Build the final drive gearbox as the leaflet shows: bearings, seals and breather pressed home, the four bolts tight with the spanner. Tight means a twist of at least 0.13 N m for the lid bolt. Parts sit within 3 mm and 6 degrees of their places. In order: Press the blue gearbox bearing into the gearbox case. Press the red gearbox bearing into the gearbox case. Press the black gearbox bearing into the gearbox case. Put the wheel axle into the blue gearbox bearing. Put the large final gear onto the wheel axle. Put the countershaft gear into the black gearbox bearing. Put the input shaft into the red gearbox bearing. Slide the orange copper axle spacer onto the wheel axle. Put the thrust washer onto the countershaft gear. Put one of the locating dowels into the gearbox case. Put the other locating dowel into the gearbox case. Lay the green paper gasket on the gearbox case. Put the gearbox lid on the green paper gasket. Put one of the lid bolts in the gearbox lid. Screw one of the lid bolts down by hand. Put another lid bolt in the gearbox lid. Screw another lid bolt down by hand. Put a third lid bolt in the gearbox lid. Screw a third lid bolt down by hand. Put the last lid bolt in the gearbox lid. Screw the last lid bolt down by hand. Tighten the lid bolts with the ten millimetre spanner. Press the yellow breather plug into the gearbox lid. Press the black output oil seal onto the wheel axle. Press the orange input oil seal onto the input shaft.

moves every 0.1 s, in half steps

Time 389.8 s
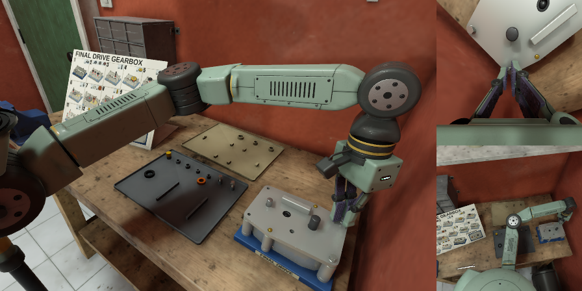C532 R568581320507600493487507599006e486537366

R500498503506564494500
hold
hold
hold
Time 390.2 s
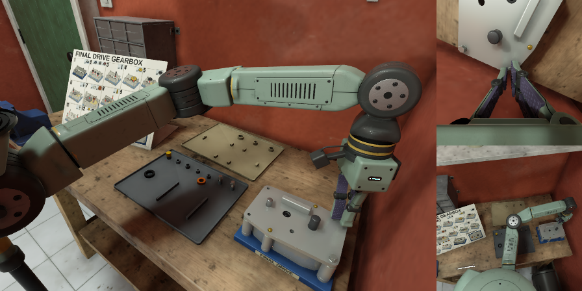C532 R568581320507600494516505599006e486538366

R500498503499500499515
R500498503499500499511
hold
hold
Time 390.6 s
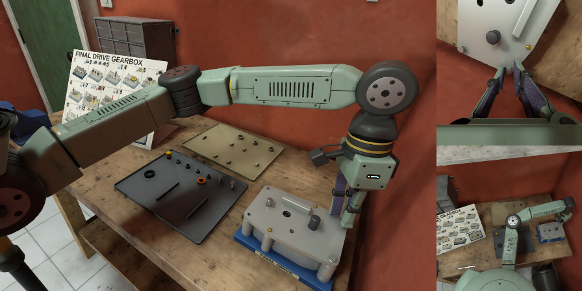C532 R568581320507599493516506599017e486539367

R500502500500474503500
R500502500497430506500
R500500500494402506500
R500498500493390507500
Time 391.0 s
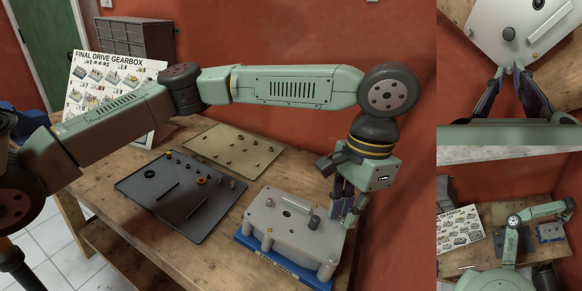C532 R568581320507600494471508595017e485537367

R500500500491390508500
R500502500493392507500
R500500500493392507500
R500498500493390507500
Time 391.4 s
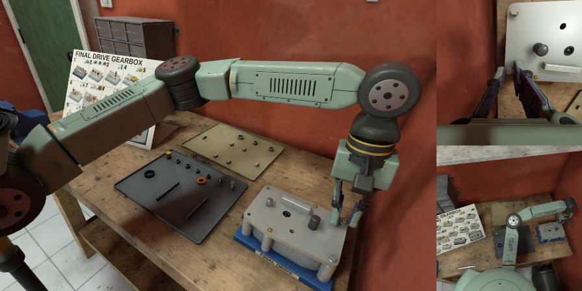C532 R568581320507600494410509542017e485534366

R500500500493390507500e494474494
R500500500493390507500
R500500500494416506500
R500500500497458503500
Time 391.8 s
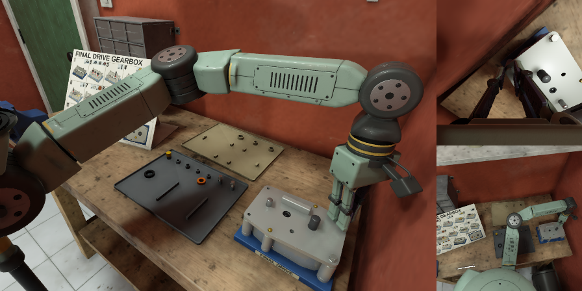C532 R568581320507600495406504467017e484529365

R500500500499490501483
hold
hold
hold
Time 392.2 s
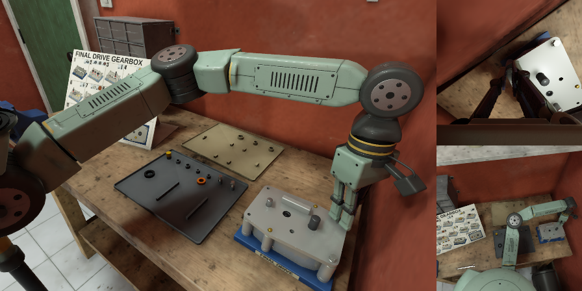C532 R568581320506600494407504463009e484529365

hold
hold
hold
hold
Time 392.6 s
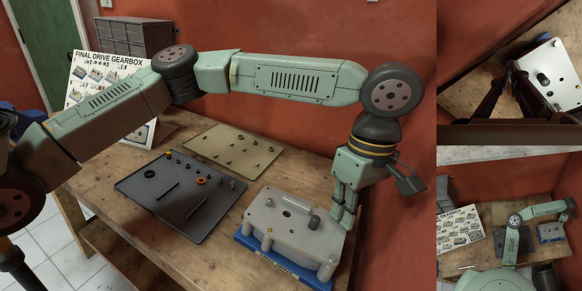C532 R568581320507600494407504463007e484529365

R497500500501526499500
R497500500504570496500
R497500500507602493500
R497500500507612493500
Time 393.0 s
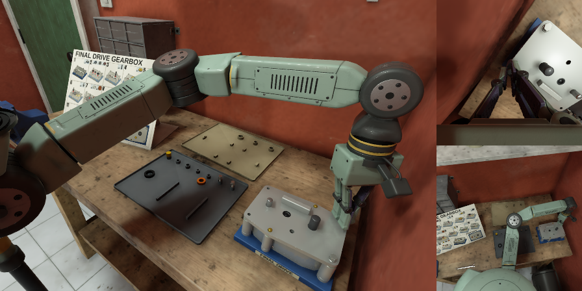C532 R568581320507600494401507507006e484531365

R497500500507610493500
R497500500507610493500
R499500501509610492500
R499498501509612492500
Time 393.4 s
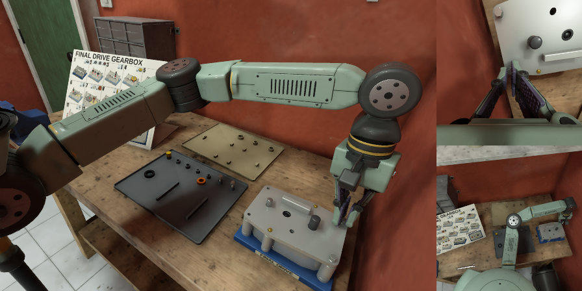C532 R568581320507600494438509578006e485535366

R499498501509612492500
R499498501509610492500
R500498503506584494500
R500498503503538497500
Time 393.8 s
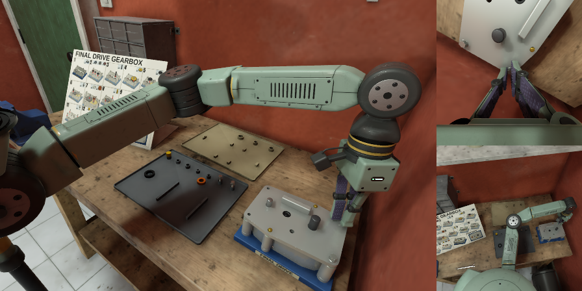C532 R568581320507600493511506599006e486538366

hold
hold
R500498503500500497514
R500498503500500497511
